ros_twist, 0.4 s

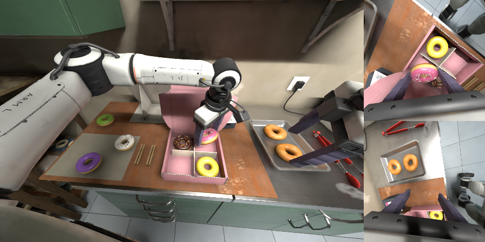R 432 -226 209, 25 5 -97, -96 16 -24, 93. L 486 15 117, 15 4 -99, -82 57 -10, 88. Base. Head 16 42. Camera 151 22 482, 72 20 -67, 27 -96 0

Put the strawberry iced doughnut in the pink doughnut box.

right_twist: {linear: {x: 0.000, y: 0.000, z: 0.000}, angular: {x: 0.00, y: 0.00, z: 0.00}}
right_gripper: {position: 0.093}
left_twist: {linear: {x: 0.009, y: -0.018, z: -0.001}, angular: {x: -0.02, y: 0.00, z: 0.02}}
left_gripper: {position: 0.086}
cmd_vel: {linear: {x: 0.000, y: 0.000}, angular: {z: 0.000}}
head: {pan: 0.00, tilt: 0.00}
